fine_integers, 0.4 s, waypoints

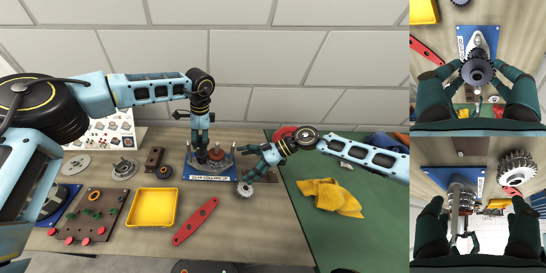R 434 -173 108, 5 74 -67, -100 7 1, 112, tips 19 -66 131, 19 66 131, -19 66 131, -19 -66 131. L 502 -3 183, 0 0 -100, 100 -8 0, 52, tips 19 33 131, 19 -35 131, -19 -35 131, -19 33 131. Base. Head -2 45. Camera 136 -5 563, 71 -3 -70, -4 -100 0
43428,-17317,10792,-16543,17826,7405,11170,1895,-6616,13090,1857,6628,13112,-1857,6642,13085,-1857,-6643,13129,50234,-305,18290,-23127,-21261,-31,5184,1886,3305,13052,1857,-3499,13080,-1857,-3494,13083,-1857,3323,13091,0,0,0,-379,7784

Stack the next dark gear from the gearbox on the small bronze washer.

46355,-17327,11470,-14181,15343,9620,11134,1890,-6608,13051,1857,6586,13104,-1857,6633,13092,-1857,-6634,13136,48570,7777,20075,-23121,-21241,-26,3709,1877,2226,12874,1857,-1710,12778,-1857,-1849,12803,-1857,1721,12813,7,-7,-1,-370,7779
